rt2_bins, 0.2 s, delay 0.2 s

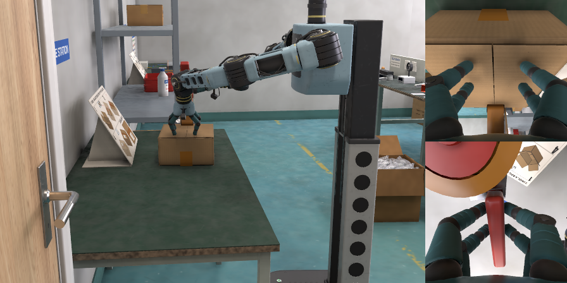R 516 -259 1066, 100 0 0, 0 88 -47, 15, tips 19 -16 130, 19 15 130, -19 17 130, -19 -14 130. L 519 -165 886, 0 -37 -93, 100 0 0, 63, tips 18 40 131, 19 -39 130, -19 -43 131, -19 43 131. Base. Camera 401 1767 1328, 0 -97 -25, -100 0 -1

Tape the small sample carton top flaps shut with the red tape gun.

0 128 135 130 133 129 127 255 128 128 128 128 128 128 128 128 129 128 128 128 128 128 128 128 128 128 97 128 128 128 128 128 128 128 128 128 128 128 128 128 128 128
